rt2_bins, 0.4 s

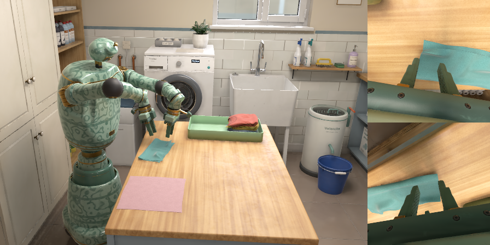R 445 -40 56, 31 2 -95, -6 100 0, 37. L 540 -33 59, -17 -2 -99, 5 -100 1, 37. Base. Camera 1208 -1594 778, -33 87 -36, 93 36 1

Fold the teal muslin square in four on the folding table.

0 128 128 126 128 128 128 168 128 128 126 128 128 128 169 128 128 128
